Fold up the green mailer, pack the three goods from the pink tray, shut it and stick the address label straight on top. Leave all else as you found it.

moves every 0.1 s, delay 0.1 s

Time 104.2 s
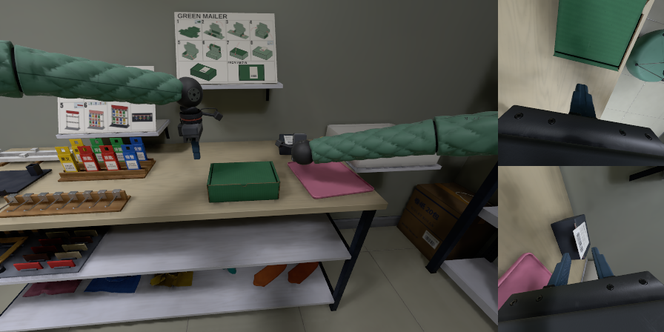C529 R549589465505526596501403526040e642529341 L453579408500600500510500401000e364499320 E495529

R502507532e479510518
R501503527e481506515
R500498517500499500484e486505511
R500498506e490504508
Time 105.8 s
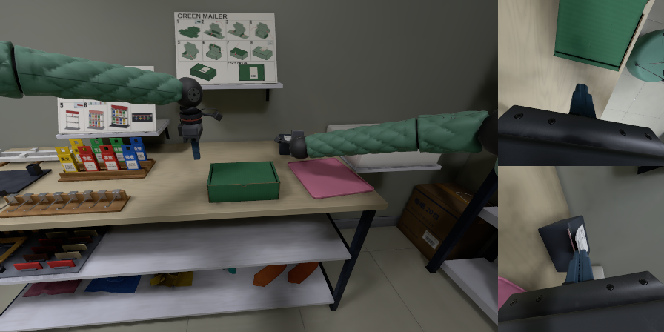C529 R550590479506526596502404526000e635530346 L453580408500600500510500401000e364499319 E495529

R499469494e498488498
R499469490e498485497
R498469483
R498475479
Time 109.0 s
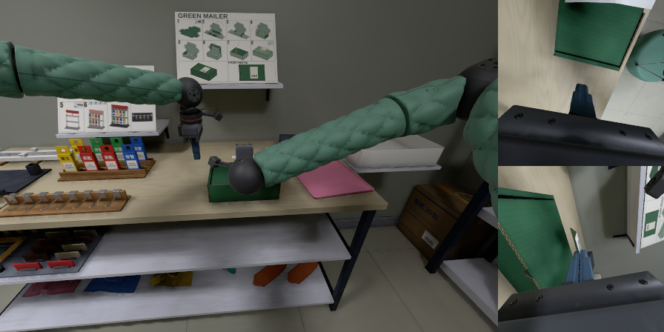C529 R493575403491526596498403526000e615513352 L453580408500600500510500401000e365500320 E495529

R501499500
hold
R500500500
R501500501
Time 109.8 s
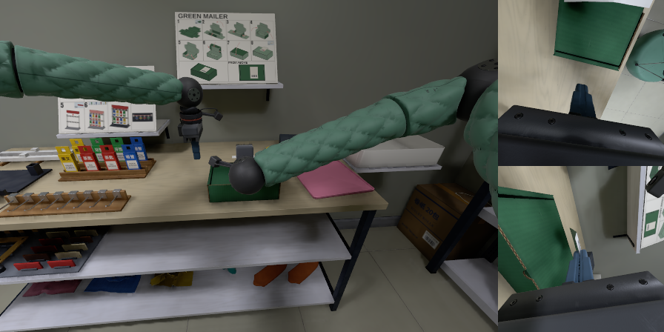C529 R493575404491526596498403526000e615513352 L453580408500600500510500401000e365500320 E495529

R500512499 L527504508e526504521
R501516500 L535506511e532505525
R502513500 L534505511e531507524
R501512497 L533505510e531509523
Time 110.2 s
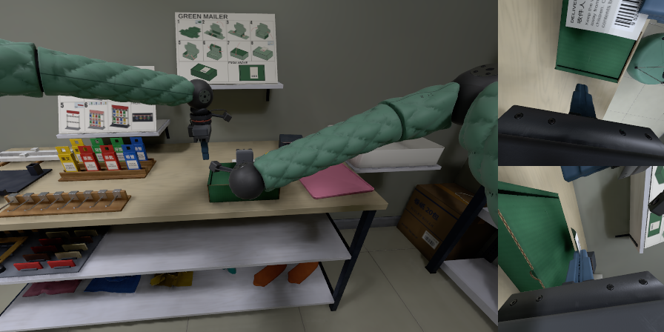C529 R493580404491526596498403526000e614516354 L461582412500600500510500401000e372500325 E495529

R500511494498500499500 L532504510e531509522
R500512493497500499500 L532505510e532510522
R500512493496500500500 L532505510e532510521
R500513494494500500500 L532505510e532511520
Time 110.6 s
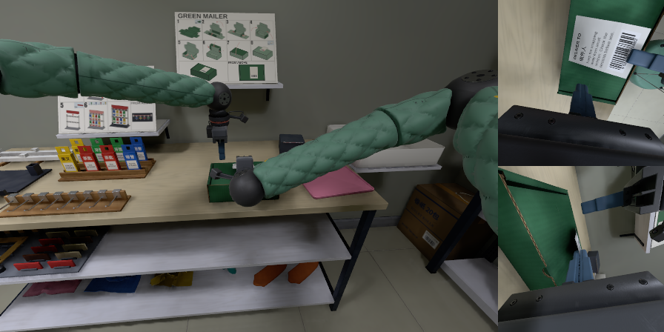C529 R493586403491528596497404528000e613519355 L475584417500600500510500401000e383501333 E495529

R500510495494500499514 L531506510e532512519
R500503496496500499500 L528513506e529515518
R500497497 L524519503e524518517
L514521500e515518513
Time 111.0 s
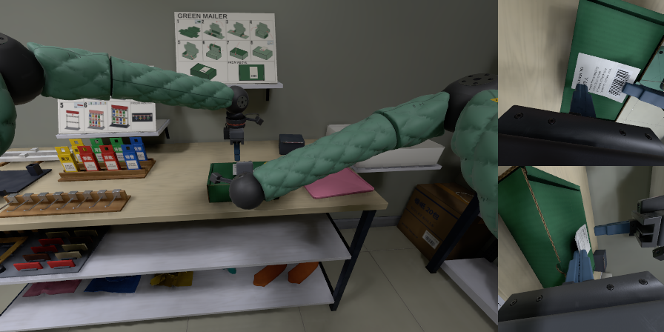C529 R493590401491535593496406535006e613520355 L488588421500600500510500401000e395503339 E495529

R499497499 L504517499e507516509
L499509499e503512506
hold
hold
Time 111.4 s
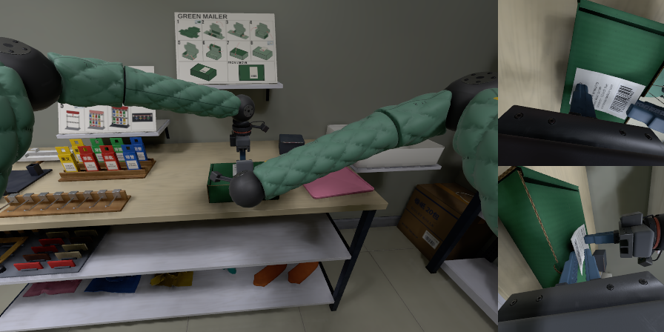C529 R493589401491536593496407535014e613519355 L492594422500600501510501401000e398506342 E495529

hold
R500496492
R501491482
R501485474e501493497
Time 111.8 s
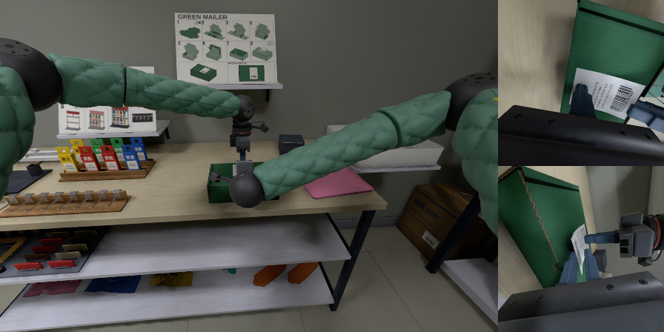C529 R493589400491536593496407536014e613520355 L492594422500600501510501401000e398506342 E495529

R505480473e505489494 L499505498
R522480480e525492485 L499499495
R542484491500500500526e547496473 L500493490
R554485498e560501464 L501493478
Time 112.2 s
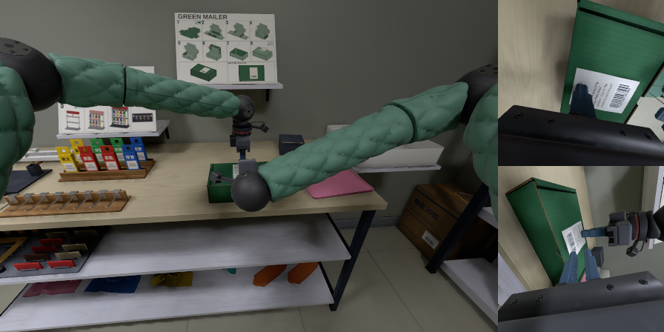C529 R496583391491536593496407535014e618515352 L492594422500600501510501401000e398506342 E495529

R555485501e560506461 L502496470
R553487505e557509460 L500504477
R552490509e554512458 L499511491
R552492511e551515456 L499510499
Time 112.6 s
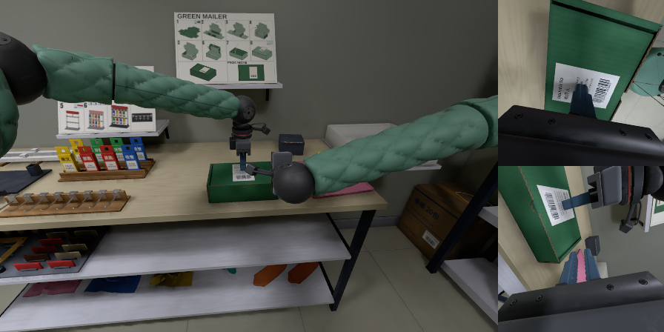C529 R520577392491535593496407535014e644516335 L492593412500600501510501401000e394503339 E495529

R552491511e548517454 L499505500
R553491512e545518452 L499499497
R548491511 L499493492
R530493505 L500493479
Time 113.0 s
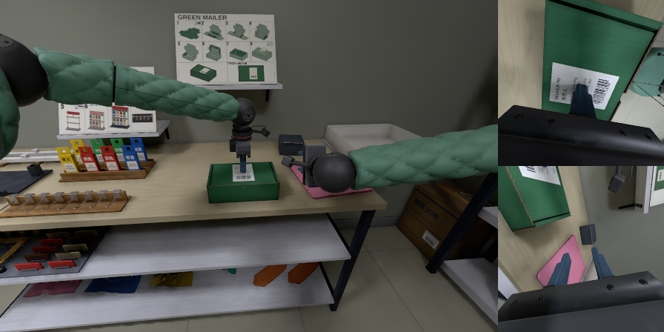C529 R540574397491536593496407536040e665522315 L492594412500600501510500401000e394504340 E495529

L501496470e495495496
L500505478e499500500
L499511491e504507505
L500510499
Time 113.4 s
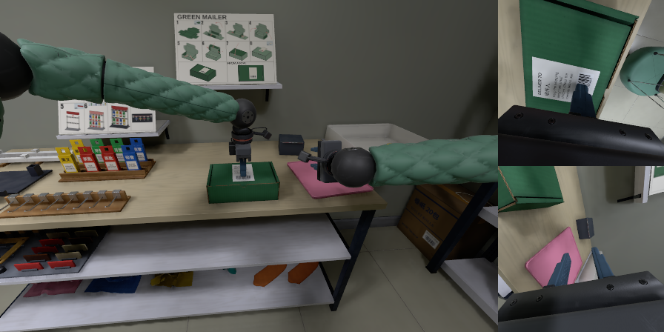C529 R551572399491536593496407535040e671525308 L493594403500600501510501401000e391501337 E495529

R500499500
R500499500
hold
hold
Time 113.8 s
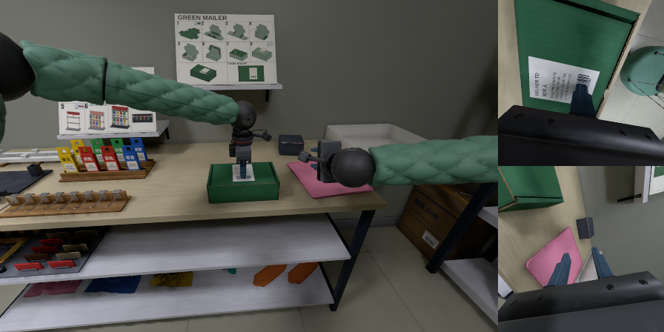C529 R551573399491536593496407535040e671525308 L493595403500600501510501401000e391501338 E495529

hold
R499498499
R498497499
hold
R499498499
hold
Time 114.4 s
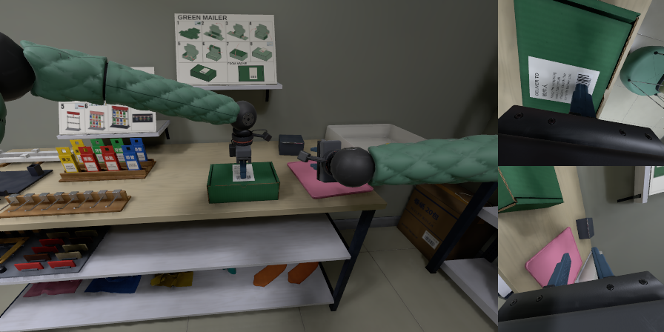C529 R551572399491536593496407536040e671525308 L493595403500600500510500401000e391501338 E495529

hold
L500495499
L498482499
L490465498e493490492
L479454495500500499540e485485486
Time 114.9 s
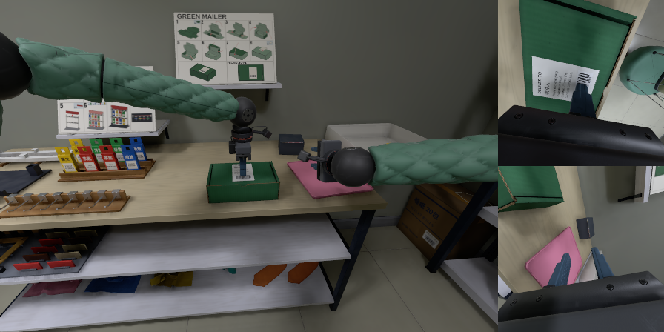C529 R551573399491536593496407536040e671525307 L492590403500600500510500401000e390500336 E495529

L467459492e475489483
L456470492500500500500e469496482
L450479493e466500480
L449483492e465502479
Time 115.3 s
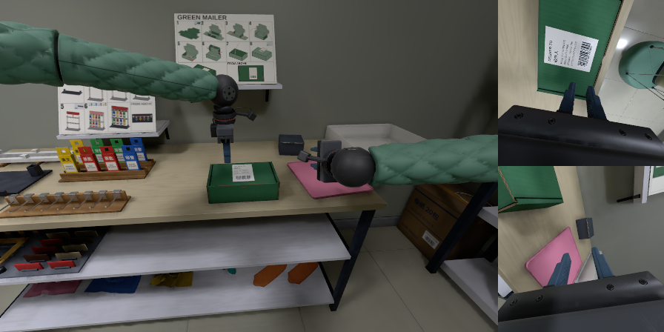C529 R550572399491536593496407535040e671525308 L480577401501600500510500401021e379494328 E495529

L449483492e465503478
L449483491e466503477
L449483491e468504477
L452485491e470505478
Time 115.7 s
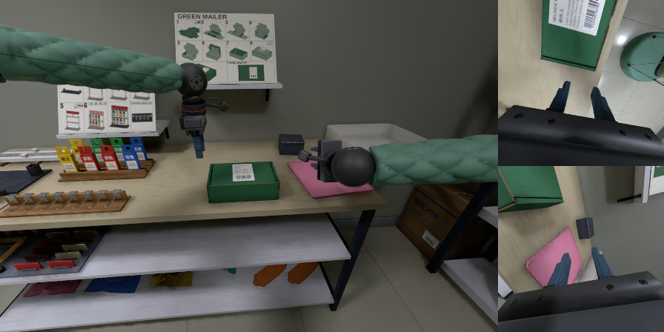C529 R551572399491536593496407535040e672525307 L456569397501600500510500401040e363493316 E495529

L470490494
L489497497
hold
L500499500
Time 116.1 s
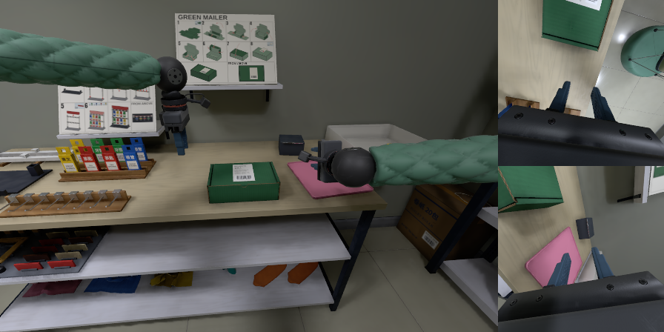C529 R551572399491536593496407536040e672525307 L446566395501600500510500401040e355494308 E495529

hold
hold
hold
hold
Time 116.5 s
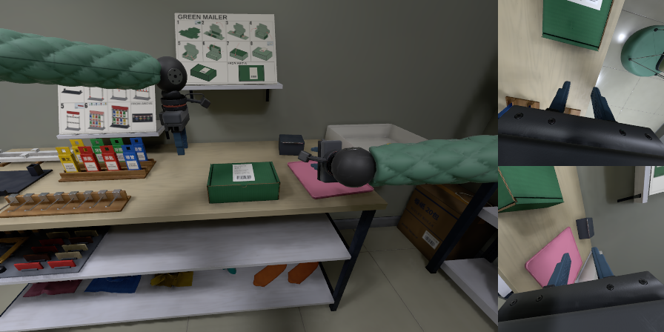C529 R551572399491536593496407536040e672525307 L446566395500600500510500401040e355494308 E495529

hold
hold
L499498498
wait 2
L499499499
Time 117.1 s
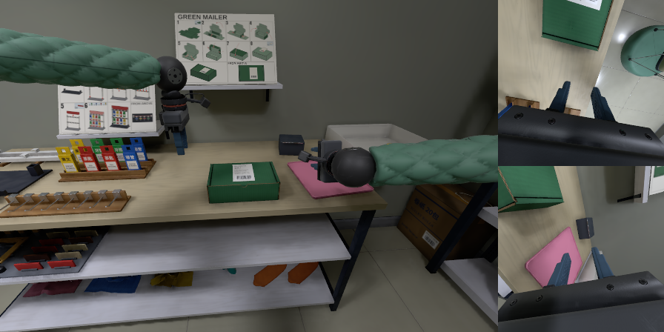C529 R551572399491536593496407536040e672525307 L446566395500600500510500401040e355494308 E495529

hold
hold
hold
hold
